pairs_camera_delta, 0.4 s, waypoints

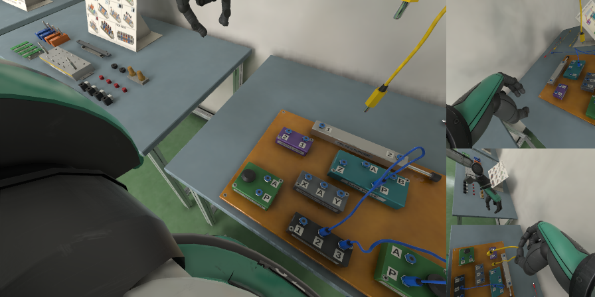R 187 -214 55, 2 53 85, -27 -82 51, 0, tips 18 39 107, 19 53 108, 7 44 66, -10 41 59, -21 40 54. L -22 -253 386, 35 57 74, -88 47 5, 31, tips 15 -24 124, 24 -70 125, 6 -70 125, -10 -40 66, -21 -39 60. Base. Head 35 52. Camera 1316, -5 -55 -83

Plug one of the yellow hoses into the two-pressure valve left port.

R: position x=+7 y=+73 z=+116 rotation rx=+0.0 ry=+0.5 rz=-0.4 thumb thumb_x=+0 thumb_y=+4 thumb_z=-2 index index_x=+0 index_y=-3 index_z=-2 middle middle_x=+0 middle_y=+0 middle_z=+0 ring ring_x=+0 ring_y=+0 ring_z=+0 little little_x=+0 little_y=+1 little_z=-1 | L: position x=+0 y=+0 z=+0 grip=+1 thumb thumb_x=+0 thumb_y=+0 thumb_z=+0 middle middle_x=+0 middle_y=+0 middle_z=+0 ring ring_x=+0 ring_y=+0 ring_z=+0 little little_x=+0 little_y=+0 little_z=+0 | base forward=+0 left=+0 turn_left=+0.0 | head pan=-0.1 tilt=-0.1
